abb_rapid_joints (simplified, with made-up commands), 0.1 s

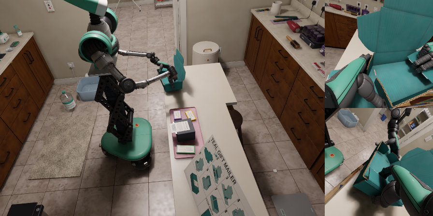R joints 32 27 -39 78 71 -74 -79, 471 -102 926, 14 0 -99, -15 99 -2, 45, tips 14 15 124, 23 76 125, 6 74 124, -10 43 57, -22 42 52. L joints -9 16 -14 99 45 -35 27, 438 78 906, 11 -75 -65, -98 -18 4, 96, tips 13 30 111, 20 -128 109, 4 -126 111, -12 -122 111, -28 -116 93. Torso joints 432. Base. Camera 410 -1492 2007, -2 73 -68, 100 -5 -8
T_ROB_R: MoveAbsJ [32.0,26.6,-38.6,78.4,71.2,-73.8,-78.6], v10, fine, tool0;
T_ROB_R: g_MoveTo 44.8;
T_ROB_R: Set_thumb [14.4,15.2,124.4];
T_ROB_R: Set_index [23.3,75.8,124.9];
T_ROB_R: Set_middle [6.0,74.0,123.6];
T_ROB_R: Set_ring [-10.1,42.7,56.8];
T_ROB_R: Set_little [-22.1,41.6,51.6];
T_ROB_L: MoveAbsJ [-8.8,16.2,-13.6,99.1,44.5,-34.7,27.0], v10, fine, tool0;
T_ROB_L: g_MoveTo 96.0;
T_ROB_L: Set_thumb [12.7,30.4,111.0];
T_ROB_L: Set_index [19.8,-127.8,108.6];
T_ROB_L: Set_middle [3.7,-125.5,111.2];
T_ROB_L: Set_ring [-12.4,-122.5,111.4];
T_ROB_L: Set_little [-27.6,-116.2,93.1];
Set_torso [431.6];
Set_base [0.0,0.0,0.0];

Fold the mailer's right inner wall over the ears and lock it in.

T_ROB_R: MoveAbsJ [31.7,25.4,-39.1,75.9,71.1,-72.3,-80.4], v100, fine, tool0;
T_ROB_R: g_MoveTo 30.6;
T_ROB_R: Set_thumb [15.4,29.1,122.9];
T_ROB_R: Set_index [23.3,74.9,125.4];
T_ROB_R: Set_middle [6.0,77.1,124.7];
T_ROB_R: Set_ring [-9.9,43.2,56.3];
T_ROB_R: Set_little [-21.8,41.7,51.5];
T_ROB_L: MoveAbsJ [-8.5,16.0,-13.8,98.7,44.6,-35.0,27.1], v30, fine, tool0;
T_ROB_L: Set_thumb [14.8,26.9,113.1];
T_ROB_L: Set_index [21.2,-124.5,111.1];
T_ROB_L: Set_middle [3.7,-126.0,111.1];
T_ROB_L: Set_ring [-12.2,-120.4,112.3];
T_ROB_L: Set_little [-28.2,-116.5,92.3];
Set_base [0.0,0.1,0.0];
